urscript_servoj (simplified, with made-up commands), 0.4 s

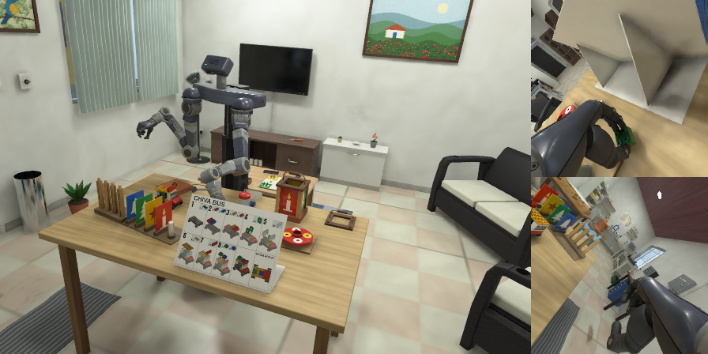R joints 84 8 -17 133 59 -97 -53, 350 -373 242, 46 -14 -88, 87 28 41, 20, tips 16 22 107, 17 72 108, 6 43 74, -10 40 66, -21 39 59. L joints 38 49 -32 52 -10 -78 66, 576 524 68, 1 1 -100, -21 -98 -1, 26, tips 15 -25 124, 24 -66 125, 6 -67 125, -9 -40 60, -21 -39 55. Torso joints 599. Base. Camera 1656 1549 906, -75 -55 -37, -61 79 6
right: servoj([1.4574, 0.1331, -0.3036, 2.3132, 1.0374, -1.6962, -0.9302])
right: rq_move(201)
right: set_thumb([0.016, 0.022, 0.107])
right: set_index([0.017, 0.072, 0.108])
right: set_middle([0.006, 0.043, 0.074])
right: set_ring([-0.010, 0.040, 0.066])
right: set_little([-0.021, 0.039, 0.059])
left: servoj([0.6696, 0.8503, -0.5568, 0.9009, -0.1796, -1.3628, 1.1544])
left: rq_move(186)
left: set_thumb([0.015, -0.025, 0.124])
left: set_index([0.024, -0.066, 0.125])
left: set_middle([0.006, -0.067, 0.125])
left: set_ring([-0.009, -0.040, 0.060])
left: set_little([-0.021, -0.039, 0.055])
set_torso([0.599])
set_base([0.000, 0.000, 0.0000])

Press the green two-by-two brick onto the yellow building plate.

right: servoj([1.4574, 0.1345, -0.3035, 2.3121, 1.0381, -1.6965, -0.9295])
right: set_index([0.016, 0.072, 0.108])
right: set_little([-0.021, 0.039, 0.060])
left: servoj([0.7878, 0.7596, -0.6157, 1.2985, -0.1950, -1.3884, 1.0404])
left: rq_move(225)
left: set_thumb([0.017, -0.047, 0.118])
left: set_index([0.022, -0.054, 0.121])
left: set_middle([0.006, -0.057, 0.121])
left: set_ring([-0.009, -0.041, 0.057])
left: set_little([-0.021, -0.039, 0.053])
